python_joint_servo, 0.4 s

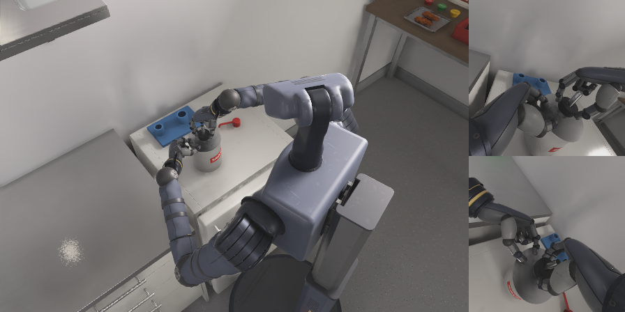R joints 53 45 -59 118 42 -78 48, 519 -140 175, 0 2 -100, 97 25 1, 39, tips 15 20 124, 24 74 125, 6 75 125, -10 41 58, -22 41 53. L joints 25 12 -36 93 60 -43 37, 529 -91 150, -19 -88 -44, -98 22 -2, 12, tips 20 -25 124, 18 -62 123, 6 -44 72, -10 -41 64, -21 -39 58. Torso joints 790. Base. Camera -149 509 1220, 39 -48 -79, -80 -60 -3
right.servo_j([0.917, 0.790, -1.022, 2.065, 0.725, -1.360, 0.846])
right.gripper.move(0.039)
right.move_thumb(0.015, 0.020, 0.124)
right.move_index(0.024, 0.074, 0.125)
right.move_middle(0.006, 0.075, 0.125)
right.move_ring(-0.010, 0.041, 0.058)
right.move_little(-0.022, 0.041, 0.053)
left.servo_j([0.433, 0.218, -0.625, 1.625, 1.050, -0.759, 0.640])
left.gripper.move(0.012)
left.move_thumb(0.020, -0.025, 0.124)
left.move_index(0.018, -0.062, 0.123)
left.move_middle(0.006, -0.044, 0.072)
left.move_ring(-0.010, -0.041, 0.064)
left.move_little(-0.021, -0.039, 0.058)
torso.move(0.790)
base.move(0.000, 0.000, 0.000)

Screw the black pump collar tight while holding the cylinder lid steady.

right.servo_j([0.915, 0.641, -1.031, 2.054, 0.513, -1.717, 1.266])
right.gripper.move(0.041)
right.move_thumb(0.014, 0.019, 0.124)
right.move_index(0.024, 0.076, 0.125)
right.move_middle(0.006, 0.077, 0.125)
right.move_ring(-0.010, 0.040, 0.058)
right.move_little(-0.021, 0.041, 0.053)
left.servo_j([0.434, 0.214, -0.632, 1.602, 1.041, -0.763, 0.635])
left.gripper.move(0.020)
left.move_thumb(0.015, -0.023, 0.124)
left.move_index(0.015, -0.071, 0.125)
left.move_ring(-0.010, -0.041, 0.063)
left.move_little(-0.021, -0.039, 0.057)
